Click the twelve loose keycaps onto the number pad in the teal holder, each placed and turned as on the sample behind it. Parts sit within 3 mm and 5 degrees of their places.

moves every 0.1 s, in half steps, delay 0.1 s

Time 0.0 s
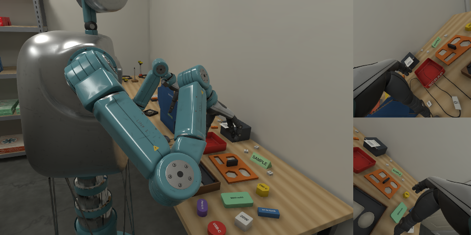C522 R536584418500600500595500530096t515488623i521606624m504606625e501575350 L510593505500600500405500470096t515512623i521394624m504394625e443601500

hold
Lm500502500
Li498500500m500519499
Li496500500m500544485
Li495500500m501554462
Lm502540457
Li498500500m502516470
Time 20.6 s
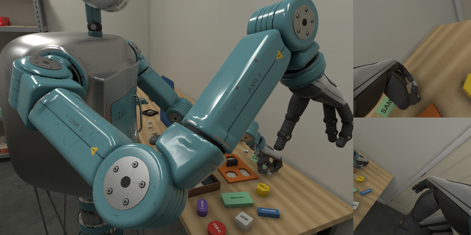C522 R562549347503600501598497521096t515488623i521606624m504606625e492548310 L597637448504600501402504480005t518469607i518439608m506457569e506585476

L500410500e512488518
L500396500m500500497e520480519
L500392500e529470523
L500392500e532462522
L502394501m500499498e537454522
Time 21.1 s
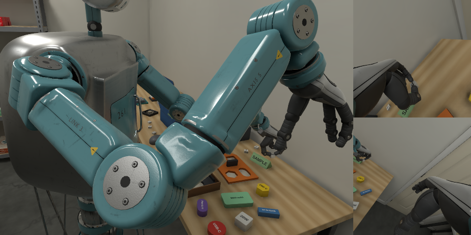C522 R562549347503600501598497521096t515488623i521606624m504606625e492548310 L597612448504600501402504480005t518469607i518440608m507457564e511579481

L500400500e533456514
L500414500e526462504
L501438498
L500462500
L500484500
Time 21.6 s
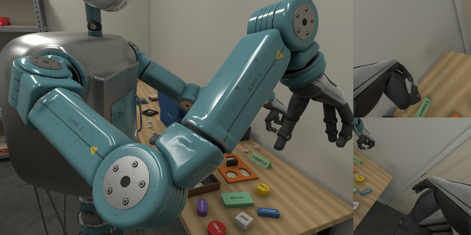C522 R562549347503600501598497521096t515488623i521606624m504606625e492548310 L597590448504600501402504480006t518469607i518440608m507456563e517570483

hold
hold
hold
L500498500e509484521
Le516468539
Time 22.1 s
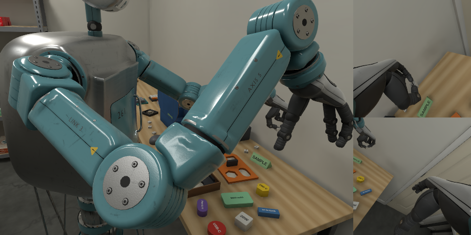C522 R562549346503600501598497521096t515488623i521606624m504606625e492548310 L597588448504600501402504480006t518469607i518440608m507456563e518569485

Le517460544
Le516456541
L500500500e515452537
Le515450532
Le511450531
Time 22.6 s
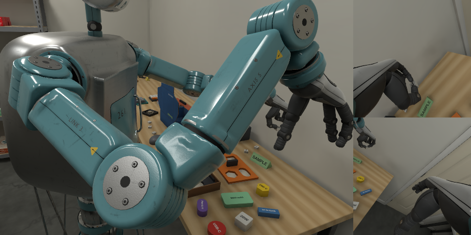C522 R562549347503600501598497521096t515488623i521606624m504606625e492548310 L597588448504600501402504479006t518469607i518440608m507456563e522557495

L500500500e512448524
Le511446520
Le509444515
Le508444512
Le508442508
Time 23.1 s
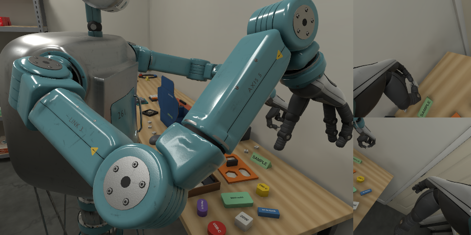C522 R562548347503600501598497521096t515488623i521606624m504606625e492548310 L598588448504600501402504479006t518469607i518440608m507456563e525542500

Le506444502
Le506442496
Le504456495
hold
hold
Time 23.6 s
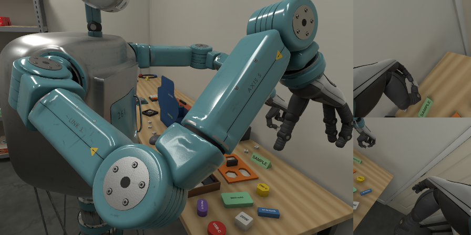C522 R562549347503600501598497521096t515488623i521606624m504606625e492548310 L597588448503600501402504479006t518469607i518440608m507456563e526531500

hold
hold
B499503502
B496510508
B492519514
B488527521
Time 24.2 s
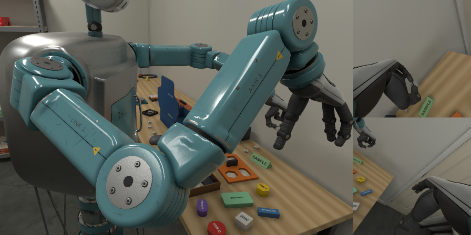C522 R563549351503600501597497522096t515488623i521606624m504606625e493548316 L596589453503600501403503478006t518469607i518440608m507456563e523531506

B485535527
B482542532
B480548536
B477553540
B475557543
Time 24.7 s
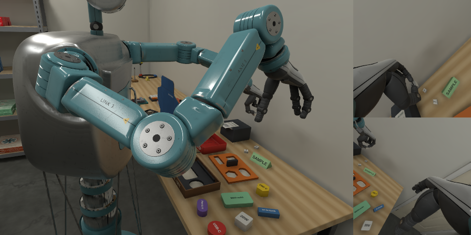C522 R563549397503600501594497535096t515488623i521606624m504606625e498548351 L582589503503600501407503465006t518469607i518440608m507456563e503531543

B474559545
B473560546
B473560547
B474559546
Lt499494497m500499500 B475557544
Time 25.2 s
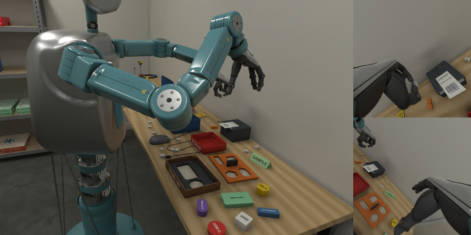C522 R553549456503600502586497551096t515488623i521606624m504606625e498548399 L553589564503600501414503448006t518469607i518440608m507456563e468531589

B476554541
B478550538
B481544534
B484537529
B488530523
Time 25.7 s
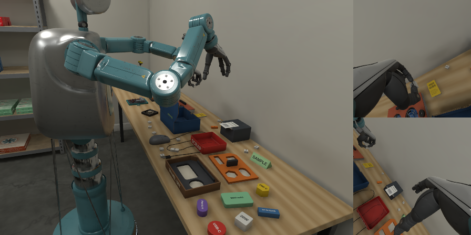C522 R539548498503600502578497562096t515488623i521606624m504606625e492548436 L524588604503600502422503438006t517468607i518440608m506455563e435531620

B491522516
B495513510
B498505504
hold
hold
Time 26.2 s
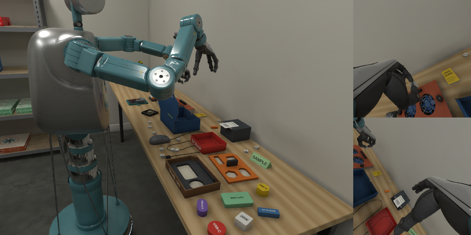C522 R533548511503600502575497566096t515488623i521606624m504606625e489548445 L514589617503600502425503434006t517468607i518440608m506455563e426531627

hold
hold
hold
hold
L497502512
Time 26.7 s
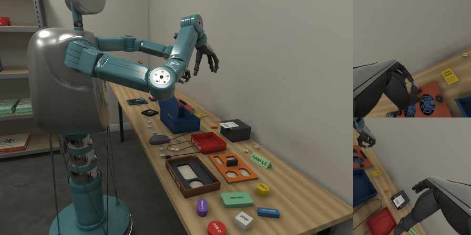C522 R533549511502600502575497566096t515488623i521606624m504606625e489548445 L514588617503600502425503434006t517468607i518440608m506455563e426531627

L490506528
L479514556500502500500
L468520578500504500500
L454524596500508500500
L442528604500510500500e427506550
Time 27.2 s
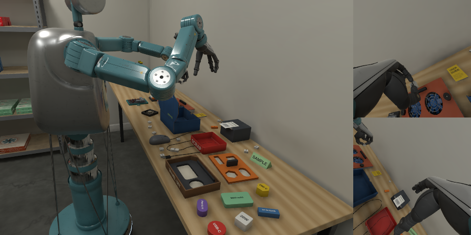C522 R533549511502600502575497566096t515488623i521606624m504606625e489548445 L509592630503600502423503436006t517468607i518440608m506455563e416533635

L431532604500510500500e417504548
L424534596500510500500e415508543
L418534589500510500500e411510537
L411536584500512500500e412508531
L404536575500512500500
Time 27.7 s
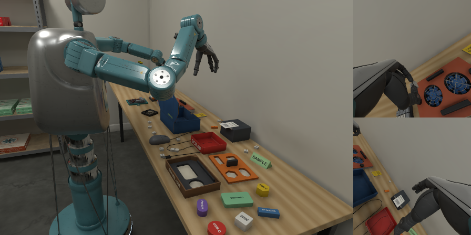C522 R533549511502600502575497566096t515488623i521606624m504606625e489548445 L489600656503600502417504444006t517468607i518440608m506455563e393535646

L397538566500512500500
L392538557500512500500
L388540547499512502500
L385542537499510502500
L385544528500510500500
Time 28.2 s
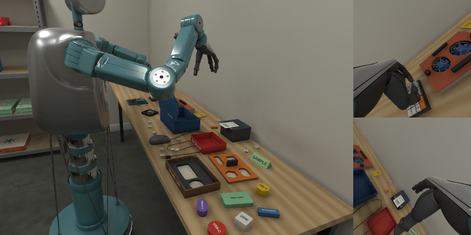C522 R533549511502600502575497566096t515488623i521606624m504606625e489548445 L460611671503600502412503453006t517468607i518440608m506455563e368536648

L384546519500510500500
L385548511500510500500
L397550503500508500500
L413552496499506502500
L443544496497504501500
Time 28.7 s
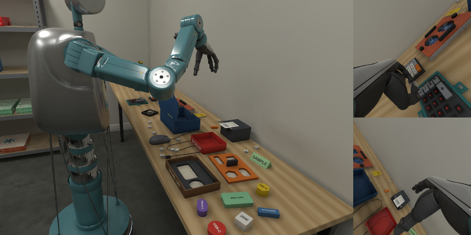C522 R533549511502600502575497566096t515488623i521606624m504606625e489548445 L428625674503600502408504461006t517468607i518440608m506455563e350535645

L471532497
L490518498
L498508499
hold
hold
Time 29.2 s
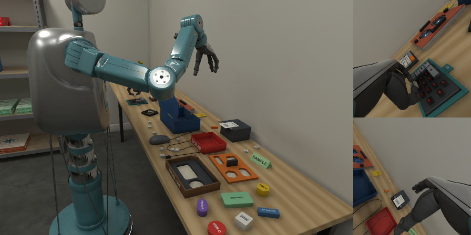C522 R533549511502600502575497566096t515488623i521606624m504606625e489548445 L424629674503600501408503462006t517468607i518440608m506455563e350535645

hold
hold
L503500499
hold
L503500499
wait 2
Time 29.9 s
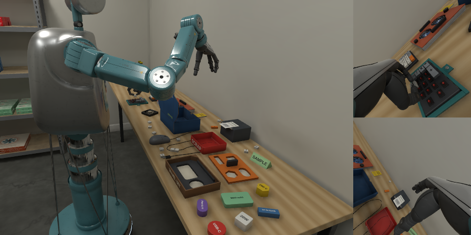C522 R533549511502600502575497566096t515488623i521606624m504606625e489548445 L425629674503600501408503462006t517468607i518440608m506455563e350535645

hold
L500512500499492502500
L501522503499486502500
L501520503499488502500
L502514501
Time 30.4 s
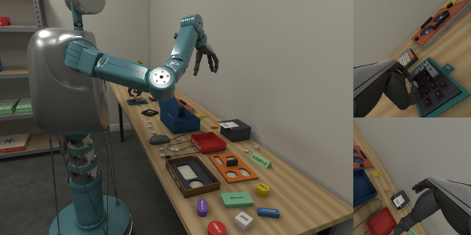C522 R533549511502600502575497566096t515488623i521606624m504606625e489548445 L425633674502600501410502456006t517468607i518440608m506455563e352537645

L500510500
L500508500t500495497i501505498
L500506500t500498499i500502499
Lt500501500i500499500
Lt500502500
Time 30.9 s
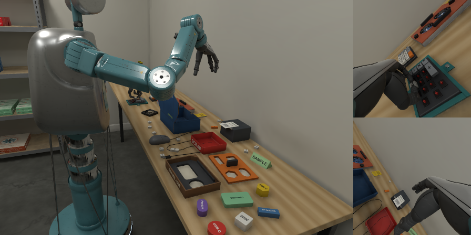C522 R533549511502600502575497566096t515488623i521606624m504606625e489548445 L425635674502600500411502455006t517468607i518439608m506455563e354537646

Lt500503500i500498500
L500492500i499496500m500501504
L500486500t501498500i500500499m500502507
L499488502503500499500m500502508
L497496503m500500506
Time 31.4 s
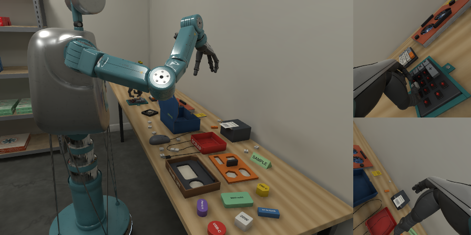C522 R533549511502600502575497566096t515488623i521606624m504606625e489548445 L425633674502600501411503455007t518469607i518438608m506457569e352537645

L497502503501500498500i500501500m500500504
hold
Lm500500502
hold
Lt499498500i500503500
Lt500495500i501505500
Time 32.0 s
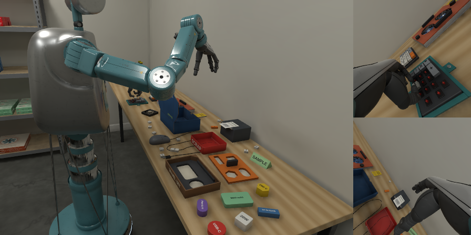C522 R533549511502600502575497566096t515488623i521606624m504606625e489548445 L425633675503600502411503455005t518468607i518439608m507457574e352537645

L500502500i501505500
L500504500i500505500
Li500505500
L500504500t500499500i501505500
L500506500t500498500
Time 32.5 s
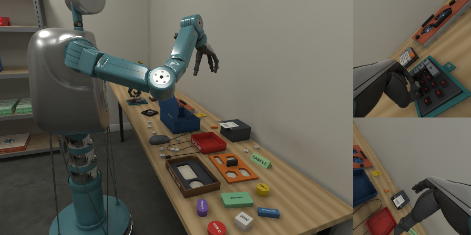C522 R533549511502600502575497566096t515488623i521606624m504606625e489548445 L425634675503600502411503455000t518463607i519447608m507457574e353537645

L500508500t499497500
L498512499t500496500
L498516499t500495500
L497520501t501500499i500502499
L497524503t501499498i500504498m500500498
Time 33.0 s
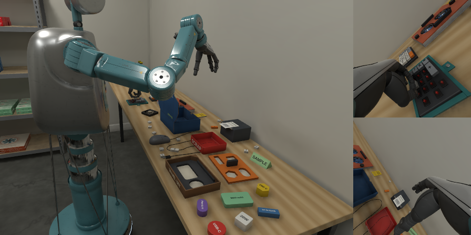C522 R533548510503600503575496566096t515488623i521606624m504606625e489548445 L425635674504600502411504455000t517459605i520448607m507457574e354538646

L497526503t501497498i501506498m500500497
Lm500500497
Lm500500497
Lm500500497
hold
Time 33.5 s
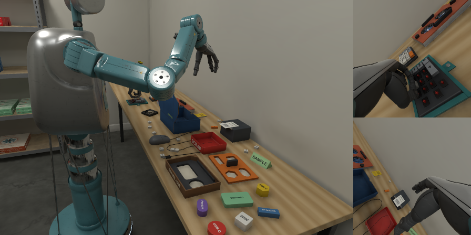C522 R533549510502600503575496566096t515488623i521606624m504606625e489548445 L425635675504600502411505455000t517460604i521450605m507457569e354538646

Lm500500497
L496524500
Lm500500497
hold
Lm500500497
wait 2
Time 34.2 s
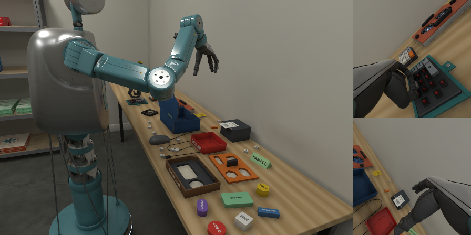C522 R533549510503600503575496566096t515488623i521606624m504606625e489548445 L425635674504600502411505455000t517460604i521450605m507457564e354538646

L497506503m500499499
L497486503
L497464503t501500500i499500500m500499502
L497440501t500506501i498491501m500500506
L506408496500498500500t500511502i498485501
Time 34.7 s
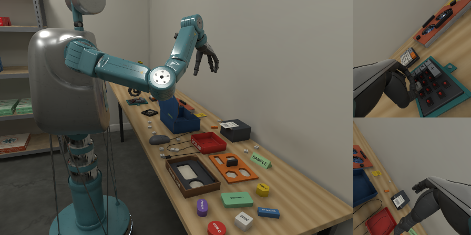C522 R533548511502600502575497566096t515488623i521606624m504606625e489548445 L425628675503600502411503455000t518462605i520448607m507456566e349535645

Re500500500 L518382494500496500500t500511502i498486501m500500506e447484480
L529370488498494499500m500500506
L539372479498494499500t500502499i499497500
L546380467498492499500
L554388453498492499500
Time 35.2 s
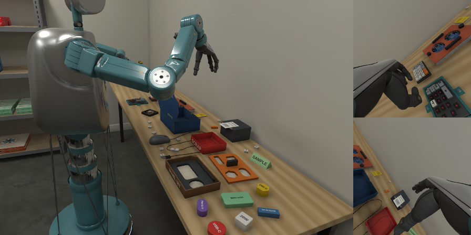C522 R533548511502600502575497566096t515488623i521606624m504606625e489548445 L433595670504600501413504450012t518472606i518434608m507456574e341532641

L555398434498492499500
L555408419498492499500
L552422405496490498500
L548434394496490498500
L543446386498490499500
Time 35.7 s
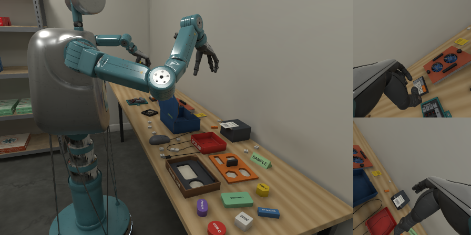C522 R533548511502600502575497566096t515488623i521606624m504606625e489548445 L448570645505600499418504442012t518472606i518434608m507456574e352530646

L537456379498488499500e587482519
L533468373498488499500e601476513
L530476370498488499500e620472504
L528484369498488499500e632470494
L524488367498490499500e644468477
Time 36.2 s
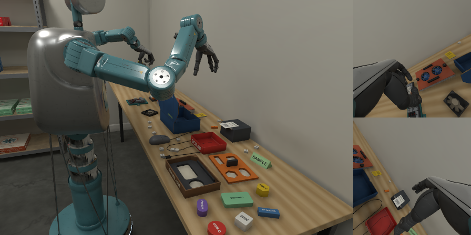C522 R533549511502600502575497566096t515488623i521606624m504606625e489548445 L456563614506600499424504435012t518472606i518434608m507456574e381524648

L523494365498490499500e654468457
L520502363497490501500e653458438
L520508363497490501500e641436415
L519514365498490499500e629430393
L519522365500490500500e622456377
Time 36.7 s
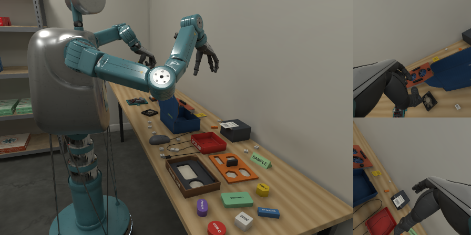C522 R533549511502600502575497566096t515488623i521606624m504606625e489548445 L462565574506600500432504427012t518472606i518434608m507456574e420510629

L518532367499492502500e610492375
L520544372499494502500e595516370
L521556377499494502500
L522574390502494501500
L524592406502496501500e548590401
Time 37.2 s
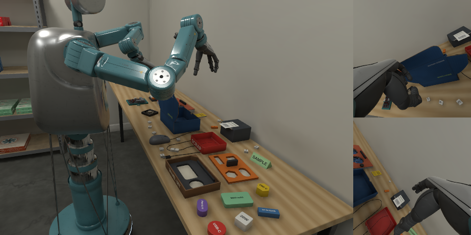C522 R533549511502600502575497566096t515488623i521606624m504606625e489548445 L468580542504600502437504423012t518472606i518434608m507456574e444515595

L525610430501496503500e531632431
L522622453499496502500e510654454
L517632475500498500500e489654474
L513634490500500500500e472644489
L508626501e462626497
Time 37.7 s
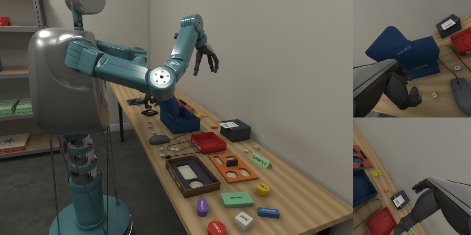C522 R533548511503600502575497566096t515488623i521606624m504606625e489548445 L473610533502600503439503421012t518472606i518434608m507456574e445552582

L505612509500502500500e459606500
L502582510e462578502
L501552507e471552503
L500524504e481532503
L498510504e488520502
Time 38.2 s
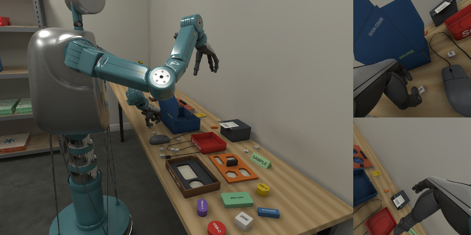C522 R533549511502600502575497566096t515488623i521606624m504606625e489548445 L473628534502600503438503421012t518472606i518434608m507456574e437570582

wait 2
L500500500
hold
L500504500
L499518502e490518498
L498536504e479532498
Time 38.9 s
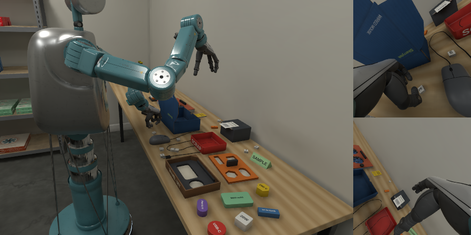C522 R533549511502600502575497566096t515488623i521606624m504606625e489548445 L473629534502600503438503421012t518472606i518434608m507456574e436573582

L500540504e474536496
L499536502e474532494
L500526500e481526494
L500518500e484518496
Le488514497
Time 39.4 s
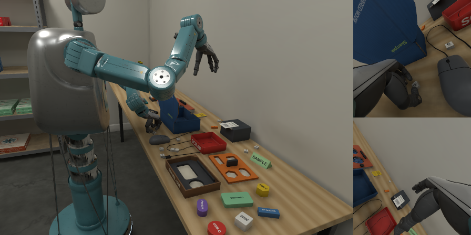C522 R533549511502600502575497566096t515488623i521606624m504606625e489548445 L473638535502600503438503421012t518472606i518434608m507456574e430580580

L500504500t500497500i500503500
Lt500495500i500505500e490512498
L500502500
Li501505500
Li501505500
